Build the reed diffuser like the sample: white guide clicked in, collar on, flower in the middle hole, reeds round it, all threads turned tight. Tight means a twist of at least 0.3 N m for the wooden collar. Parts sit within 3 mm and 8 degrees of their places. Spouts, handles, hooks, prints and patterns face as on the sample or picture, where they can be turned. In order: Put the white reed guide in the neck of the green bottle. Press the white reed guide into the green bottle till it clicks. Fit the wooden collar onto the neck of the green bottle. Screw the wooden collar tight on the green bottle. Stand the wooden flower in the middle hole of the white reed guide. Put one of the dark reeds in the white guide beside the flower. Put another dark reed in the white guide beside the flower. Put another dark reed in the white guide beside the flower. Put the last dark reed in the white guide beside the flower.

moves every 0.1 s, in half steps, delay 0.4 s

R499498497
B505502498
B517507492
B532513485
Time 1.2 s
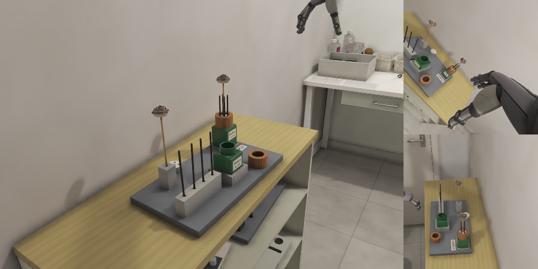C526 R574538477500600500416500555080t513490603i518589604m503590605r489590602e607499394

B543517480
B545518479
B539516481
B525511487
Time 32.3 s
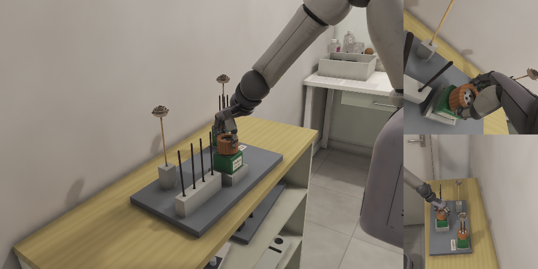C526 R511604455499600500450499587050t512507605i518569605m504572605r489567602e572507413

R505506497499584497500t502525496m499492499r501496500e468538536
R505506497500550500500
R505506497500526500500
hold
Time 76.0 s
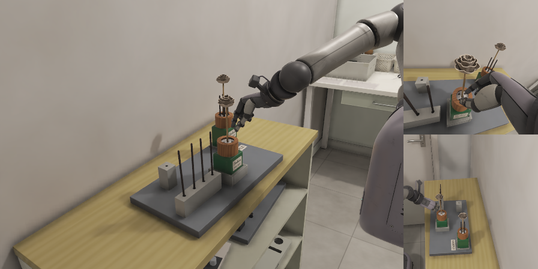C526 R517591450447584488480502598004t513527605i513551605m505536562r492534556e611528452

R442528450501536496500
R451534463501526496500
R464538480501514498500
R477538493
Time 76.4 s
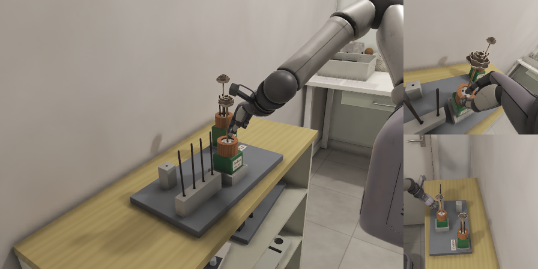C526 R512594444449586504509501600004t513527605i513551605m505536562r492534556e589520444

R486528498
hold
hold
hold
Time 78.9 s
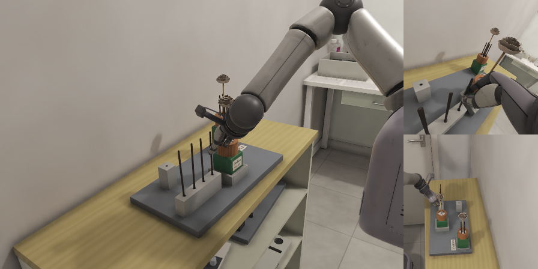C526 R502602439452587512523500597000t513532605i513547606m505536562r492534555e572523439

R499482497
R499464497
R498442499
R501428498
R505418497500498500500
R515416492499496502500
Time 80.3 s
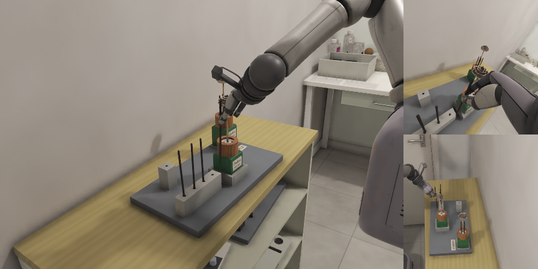C526 R510580437447585507515501599000t513532605i513547605m505537561r492534554e593515440

R497498583501480511500
R481508553
R480508525501494503500
hold
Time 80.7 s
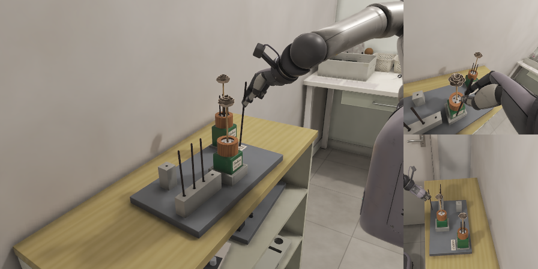C526 R524572446441580497497502600000t513532604i513547605m505537561r492534554e620532453

hold
hold
hold
hold
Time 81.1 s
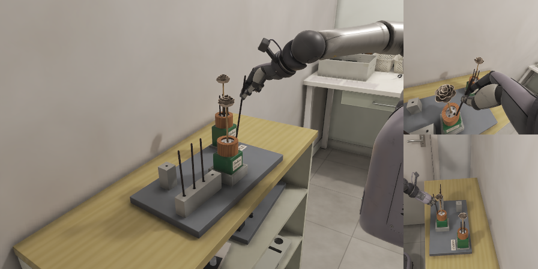C526 R523572457438578492488501599000t513532604i513547605m505537561r492534554e626543456

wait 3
R494504498499500502500
R489508496
R489512496
R490514497
R494514498
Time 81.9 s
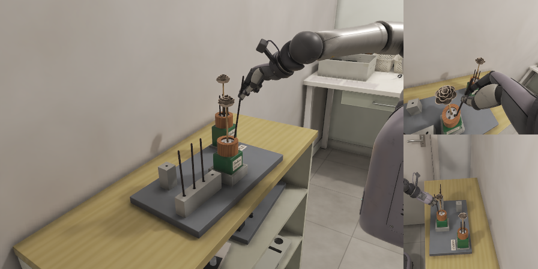C526 R522572457437578492488501599000t513532604i513547605m505537561r492534554e626542456

R497514497
hold
hold
R499502497
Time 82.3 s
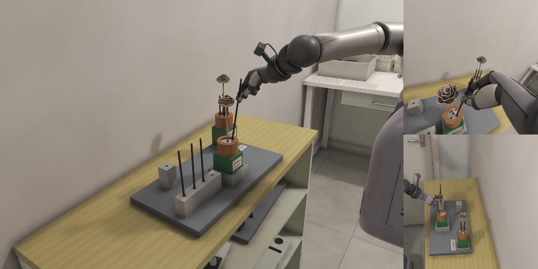C526 R521574457437577491488501599000t513532604i513547605m505537561r492534554e624542457

hold
hold
hold
R492504498501500496500
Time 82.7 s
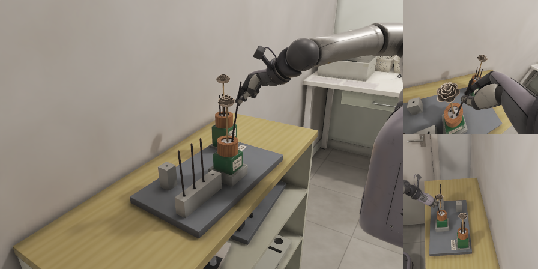C526 R521576457437577491488501599000t513532604i513547605m505537561r492534554e624542457

R489512496502500492500
R484522497501500490500
R484532497501500490500
R488540498
R490548497501500496500
R493552496501500496500
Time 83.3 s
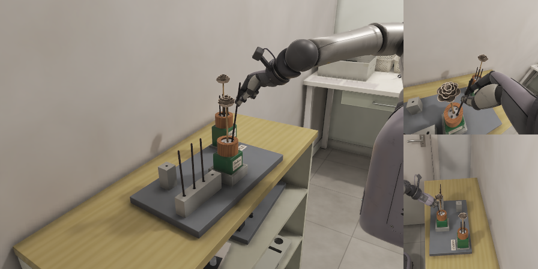C526 R520577457438578492488501599000t513532604i513547605m505537561r492534554e623542457

R493556496501500496500
R492560498501500492500
R492562498501500492500
R492558498501500492500
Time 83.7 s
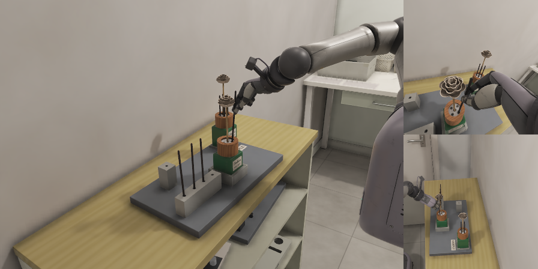C526 R518583457442581492488501599000t513532604i513547605m505537561r492534554e619540457

R492550498501500492500
R495534496
R497518497501500496500
hold
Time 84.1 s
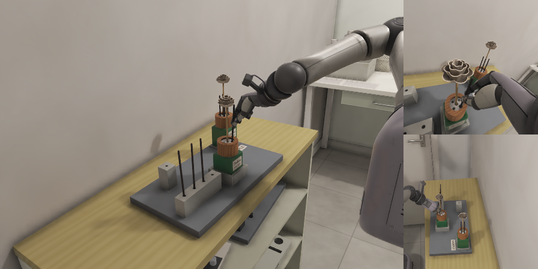C526 R517593457444583492488501599000t513532604i513547605m505537561r492534554e615541459

hold
hold
Ri500499500
Rt500501500
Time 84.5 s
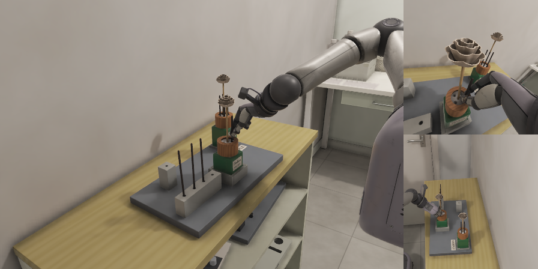C526 R516599456447585493488501599000t513532604i513547605m505537561r492534554e611541459

Rt500499500i500501500
Rt500497500i500502500
Rt500496500i500504500
hold
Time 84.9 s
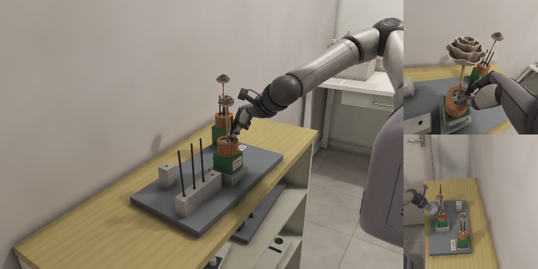C526 R516599457447585493488501599000t513532604i513547605m505537561r492534554e610541459

Rm500500501r500500501
hold
hold
hold
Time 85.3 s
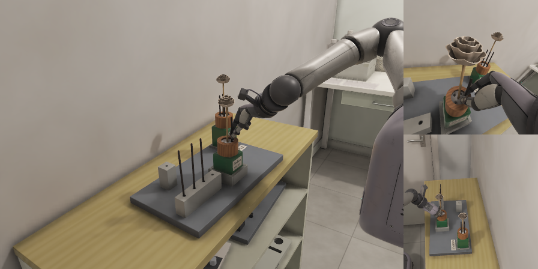C526 R516599457447585493488501599001t513529605i513550605m505537561r492534554e611541459

R511492497
R523484495
R523482474500494500500
R514482448500488500500e513500498
R492486418501478498500e484488497
R471490399501468496500
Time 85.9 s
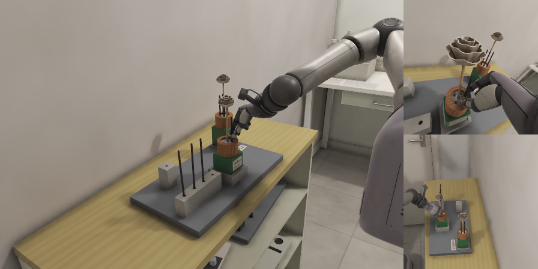C526 R517599457447585493488501599003t513528605i513551606m505537562r492534555e611541459

R450494392503460497500
R435496400503454497500
R419498430501454496500
R406500464501458498500
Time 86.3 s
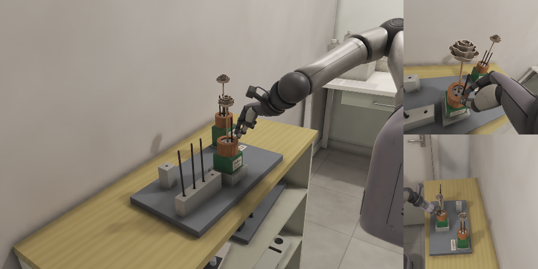C526 R519597450448585490483501599003t513528605i513551606m505537562r492534555e614541459

R414508487501468498500
R430522497500478500500
R453530496
R471534493
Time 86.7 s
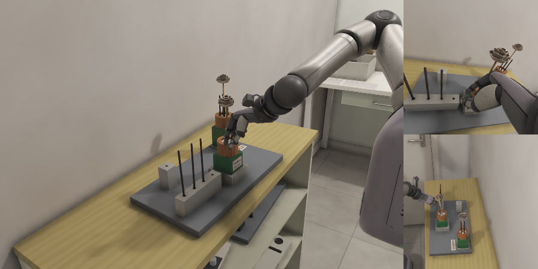C526 R510596435453586480461500592003t513528605i513551606m505537562r492534555e602536457

R485526493
hold
hold
hold
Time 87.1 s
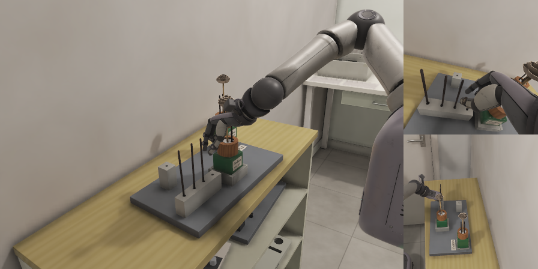C526 R498599433458587474448500585003t513528605i513551606m505537562r492534555e593535456

hold
hold
hold
hold
